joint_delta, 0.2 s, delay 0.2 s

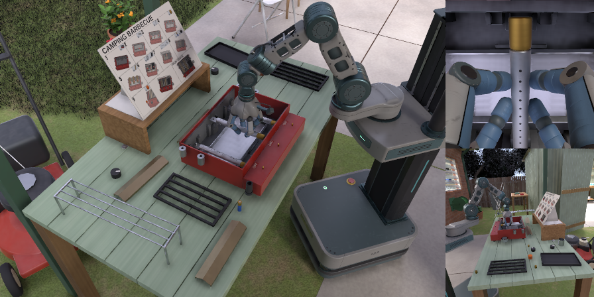R joints -4 22 25 114 1 41 -18, 564 -105 105, 0 -1 -100, 100 -2 0, 29, tips 0 -23 156, 25 0 156, 0 25 157, -23 0 157. Torso joints 585. Base. Camera 951 957 1167, -19 -67 -72, -96 28 -1

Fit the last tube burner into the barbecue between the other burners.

R501499542506499451501485t500520489i467502480m500465478r534502480 B500500500
